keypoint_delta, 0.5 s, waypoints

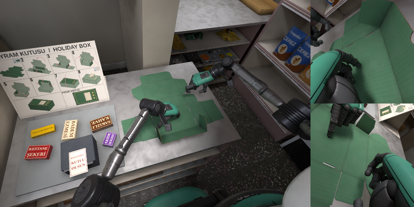R 247 651 543, -9 100 -2, -99 -9 -12, 30, tips 16 16 107, 16 78 108, 6 44 74, -10 40 66, -21 39 60. L 108 683 384, 2 100 1, -85 3 -52, 71, tips 15 15 121, 15 -99 125, 6 -44 75, -10 -40 66, -22 -40 60. Base. Camera 696, 4 81 58, 100 -5 0

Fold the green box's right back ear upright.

R500541505498499501506501502t500500499i500500500m500500500r500500500l500500500 L498516498516501509489500491t499493501i500508501m499500499r500500499l500500500 B500500500
